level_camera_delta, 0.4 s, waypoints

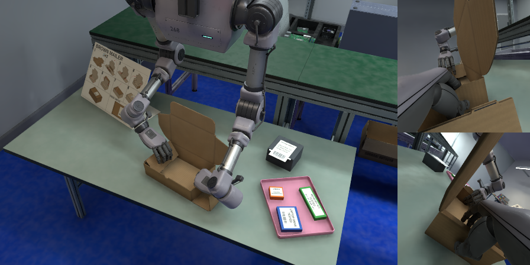R -141 1064 1088, 17 98 -13, 79 -21 -58, 42, tips 15 23 123, 24 86 126, 5 75 125, -14 78 122, -35 78 109. L 47 1082 969, -2 82 57, 76 38 -52, 0, tips 16 -42 122, 21 -54 125, 5 -54 125, -11 -53 124, -29 -49 109. Base. Camera 1112, 1 65 76, 100 -1 0

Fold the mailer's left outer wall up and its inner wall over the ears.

R496518504501500501480t500508499i500496500m500497500r500498500l500499500 L497505506502499501501t504471485i498520490m500510494r501510495l500500500 B500500500
